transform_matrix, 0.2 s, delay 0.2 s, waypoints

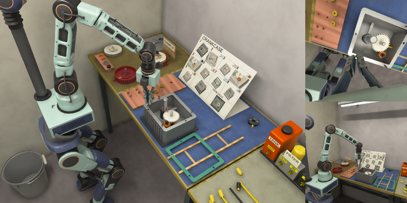R 350 -222 155, 1 1 -100, 55 -84 0, 6. Base. Camera -132 -1036 1061, 38 61 -70, 85 -53 0
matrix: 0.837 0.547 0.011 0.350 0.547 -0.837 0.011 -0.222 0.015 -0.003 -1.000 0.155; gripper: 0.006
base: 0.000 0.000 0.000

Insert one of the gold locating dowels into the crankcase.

matrix: 0.838 0.546 0.013 0.344 0.546 -0.838 -0.010 -0.232 0.006 0.015 -1.000 0.147; gripper: 0.000
